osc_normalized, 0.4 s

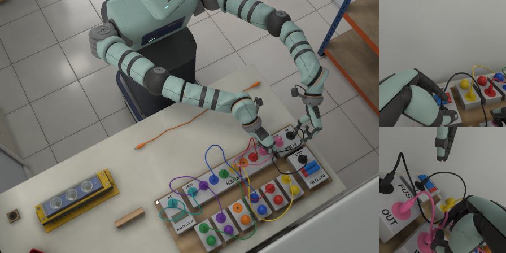R 774 81 910, 22 4 -97, 96 18 22, 0, tips 15 31 90, 15 47 92, 6 36 59. L 808 175 987, 11 -62 -78, -98 -18 0, 10, tips 13 -23 105, 13 -55 106, 5 -36 63. Base. Camera 1042 -359 2180, -34 18 -92, 49 87 -1

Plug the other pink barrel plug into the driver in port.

[-0.007, -0.021, -0.027, 0.000, 0.000, 0.000, 1.00, 0.006, 0.010, -0.009, 0.007, -0.008, -0.009, 0.000, 0.001, -0.020, 0.000, 0.000, 0.000, 0.000, 0.000, 0.000, 0.77, 0.000, 0.000, 0.000, 0.000, 0.000, 0.000, 0.000, 0.000, 0.000, 0.000, 0.000, 0.000]
